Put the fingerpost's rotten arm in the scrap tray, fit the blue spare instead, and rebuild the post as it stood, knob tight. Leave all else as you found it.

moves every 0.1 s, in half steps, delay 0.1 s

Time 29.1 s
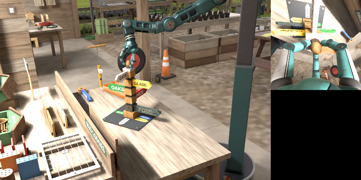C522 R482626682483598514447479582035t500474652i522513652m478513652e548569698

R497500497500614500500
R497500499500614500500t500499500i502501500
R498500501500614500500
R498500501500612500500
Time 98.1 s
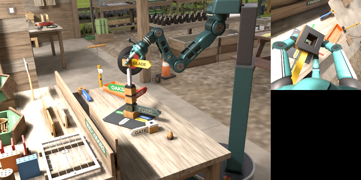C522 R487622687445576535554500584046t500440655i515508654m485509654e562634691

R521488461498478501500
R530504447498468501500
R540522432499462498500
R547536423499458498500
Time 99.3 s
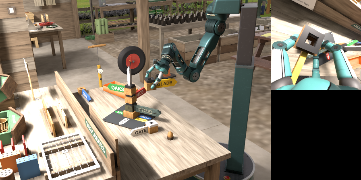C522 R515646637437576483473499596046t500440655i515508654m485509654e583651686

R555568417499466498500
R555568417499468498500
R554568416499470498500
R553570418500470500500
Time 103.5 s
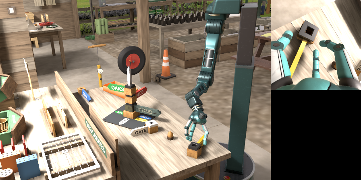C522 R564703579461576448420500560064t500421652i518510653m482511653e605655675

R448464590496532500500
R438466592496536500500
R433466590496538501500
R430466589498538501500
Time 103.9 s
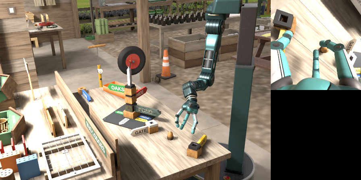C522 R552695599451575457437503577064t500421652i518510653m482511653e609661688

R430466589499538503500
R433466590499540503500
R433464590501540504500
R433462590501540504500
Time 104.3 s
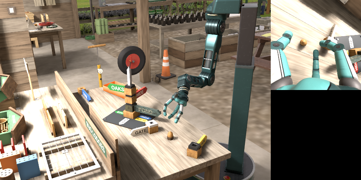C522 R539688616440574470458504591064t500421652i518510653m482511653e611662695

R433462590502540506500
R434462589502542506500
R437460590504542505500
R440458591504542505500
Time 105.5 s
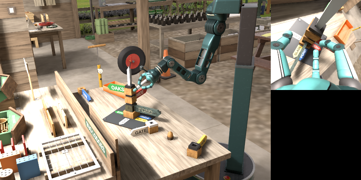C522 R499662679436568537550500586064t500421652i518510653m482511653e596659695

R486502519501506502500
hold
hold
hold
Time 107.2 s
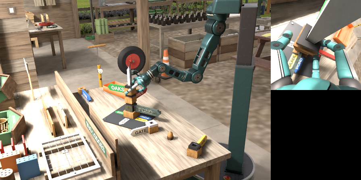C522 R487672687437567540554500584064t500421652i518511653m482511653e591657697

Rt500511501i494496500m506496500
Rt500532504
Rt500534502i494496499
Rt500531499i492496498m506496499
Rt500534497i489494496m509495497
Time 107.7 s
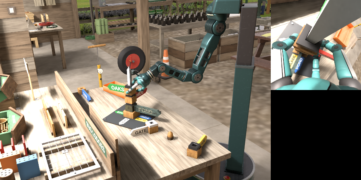C522 R487671687437567540554500584048t500439655i516509654m485509654e591657697

Rt500534496i486492494m512493495
Rt500534496i484491491m514492492
Rm515491491
Ri484491491m516491491
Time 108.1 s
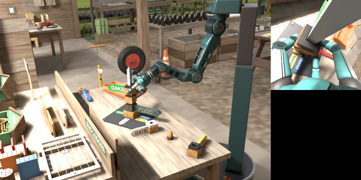C522 R487671687438567540554500584046t500440655i515509654m485509654e591657697

hold
hold
R500482500
R500460500
R500436500
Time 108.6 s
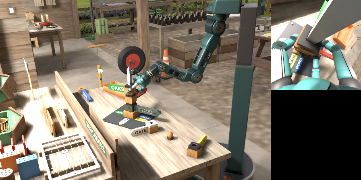C522 R487670687438567540554500584046t500440655i515509654m485509654e591657697

R501424502
R501420502
R500422500
R500424500
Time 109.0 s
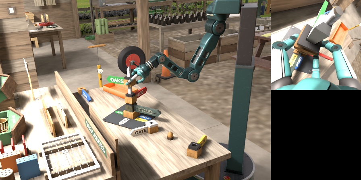C522 R487656687438567540554500584046t500440655i515509654m485509654e585654695

R501424502
R500424500
R500424500
R501426502
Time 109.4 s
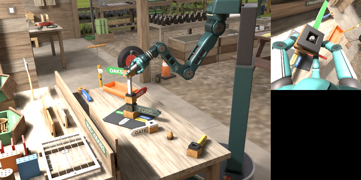C522 R487640687438567540554500584046t500440655i515509654m485509654e577648693

R503428501
R502440499
R500454500
R500476500
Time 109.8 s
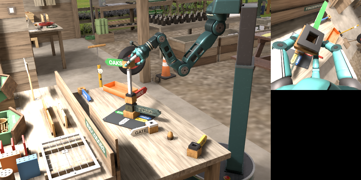C522 R487624687438567540554500584046t500440655i515509654m485508654e568641690

R500492500
hold
hold
R509488490501492502500
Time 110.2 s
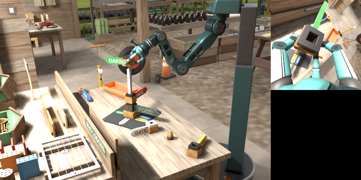C522 R487622687438567540554500584046t500440655i515509654m485508654e566639689

R520476479501484502500
R534482467501472502500
R548502453501460502500
R560524441500450500500
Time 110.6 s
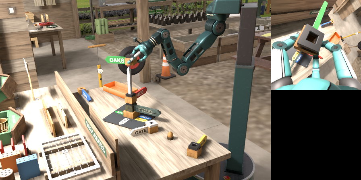C522 R492619681431566530540500592046t500440655i515509654m485508654e566639689

R568540434500442500500
R573556430500440500500
R575568429500440500500
R574576432500442500500
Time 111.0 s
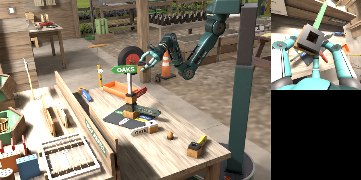C522 R507629665425566499498500600046t500440655i515509654m485508654e576648692

R571582435498444501500
R570586438498448501500
R568590438500450500500
R565592442500452500500
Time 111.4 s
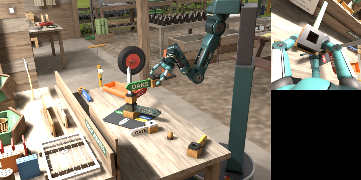C522 R522647650431565469459499591046t500440655i515509654m485508654e593658698

R564594444497454499500
R561596448497456499500
R560598450500458500500
R559598453500460500500
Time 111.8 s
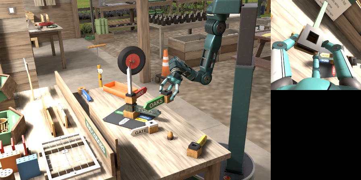C522 R536668637445566448431500572046t500440655i515509654m485508654e607662702

R557600453498460501500
R555604454498462501500
R550604458500466500500
R544600465500472500500
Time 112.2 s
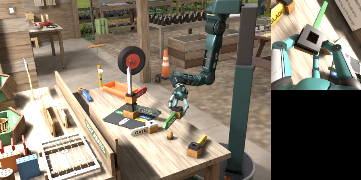C522 R549691627462565434413499549046t500440655i515509654m485508654e613663703

R536590472498476501500
R524574484498484501500
R512556493
R504538499500498500500
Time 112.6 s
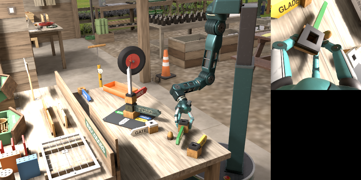C522 R556708622472565429407499536046t500440655i515509654m485508654e612663701

R500524500
R501512502
hold
hold
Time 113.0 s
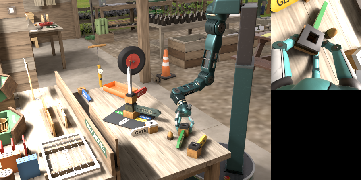C522 R556714621472565429406499535046t500440655i515509654m485508654e612663701

R500498500499500498500
hold
hold
Rt500507500i502501500m498501500
Rt500481497i504502500m496502500
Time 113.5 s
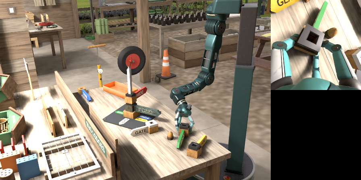C522 R556714621473565429406500535046t500440655i515509654m485509654e611663701

Rt500474494i505503500m495503500
Rt500471491
Rt500486496i501501500m499500500
Rt500497501i499499500m501499500
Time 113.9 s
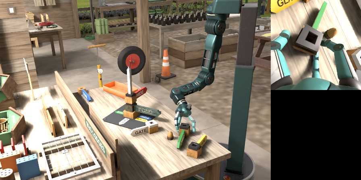C522 R556714621473565429406500535071t500413648i520511654m481511654e611663701

Rm503498499
Rt500503503m504498499
Rt500504502i499499499m501499499
Rt500504501i500500499m499501500
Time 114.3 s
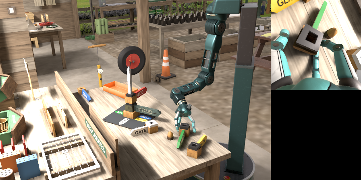C522 R556714621473565429406500535068t500413651i518510654m484509653e611663701

Ri500500499m497502500
hold
R499500503t500501500m499501500
R497494510
R497486519m499501500
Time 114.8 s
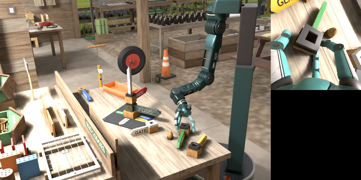C522 R556714622473565429406500535066t500417652i518510653m482510653e611663701

R504478526t500501501
R511472532501500502500t500502501
R509468539503496507500
R505466545505492517500t500502500
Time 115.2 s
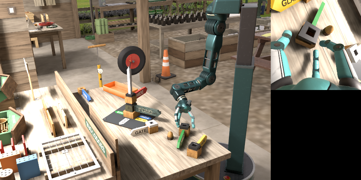C522 R557709628473565429406499535066t500419653i518510653m481511653e615664703

R490466551510480541500
R477468556516468562500
R468466554519462570500
R462460550520458572500
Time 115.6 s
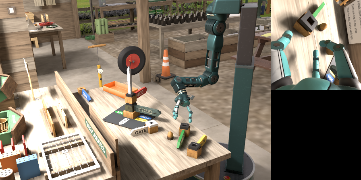C522 R555702638465561429407470520065t500420653i518510653m481511653e620664707

R460456546522456571500
R460456546524454570500
R460454544527450567500
R460454544529448562500
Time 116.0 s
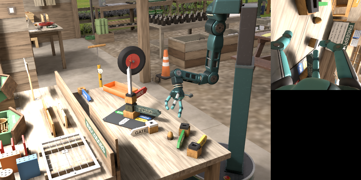C522 R546693649459552425435426485065t500420653i518510653m481511653e621664707

R458454545533448560500i501500499
R457456548534446558500
R453458549537444554500
R450460552541444553500
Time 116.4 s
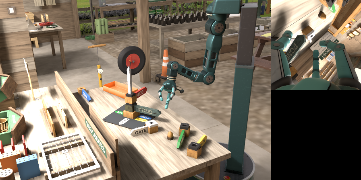C522 R536682660468553422493416446065t500420653i518511652m481511653e614664706

R444462559544446549500
R438462561546446546500
R428464563549446543500
R418466565551448542500
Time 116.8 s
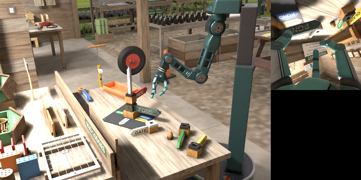C522 R526675672476566429540440431065t500420653i519511652m481511653e602661706

R409470563550454538500
R403478554548458534500
R407498531540466529500
R418518509529476523500
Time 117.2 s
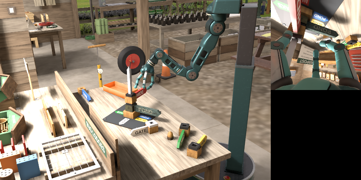C522 R503668687477584451579487440065t500420653i519511652m481511653e587656706

R444530495516488513500
R471532486505496507500
R490522487
hold
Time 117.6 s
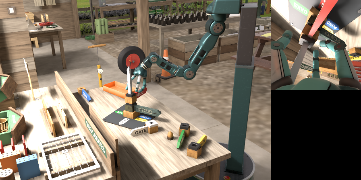C522 R493674686474587458584499446065t500420653i519511652m481511653e582653705

hold
hold
hold
hold
R498512494
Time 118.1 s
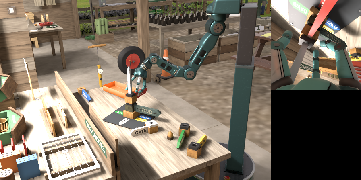C522 R493675685473586458584500446065t500420653i519511652m481511653e582653705

R493524488
R490532485
R489534483
R490532485
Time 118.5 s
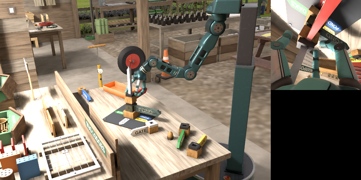C522 R491680683473586458584499446065t500420653i519511652m481511653e583653704

R490528487
R488522492
R490516496
R493510499
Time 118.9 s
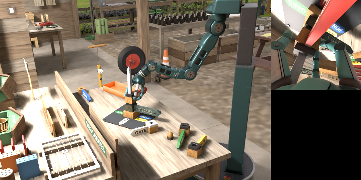C522 R489686681473586458584499446065t500420653i519511652m481511653e582653703

hold
hold
Rm501500499
Rt500511500m508495499
Rt500529503m510494499
